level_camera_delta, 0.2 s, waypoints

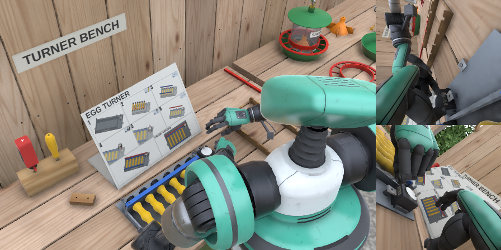R 120 1058 1057, -66 74 9, -72 -60 -33, 69, tips 15 5 124, 24 89 126, 6 88 125, -10 41 66, -21 39 60. L 115 1073 938, -44 79 43, -65 5 -76, 0, tips 18 -35 107, 19 -54 108, 7 -43 70, -10 -41 62, -21 -40 56. Base. Camera 1123, 1 70 72, 100 -1 0

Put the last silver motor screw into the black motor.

R500500500500500500501t500500500i500500500m500500500r500500500l500500500 L493501506515491507500t500499499i500502499m500500500r500500500l500500500 B500500500
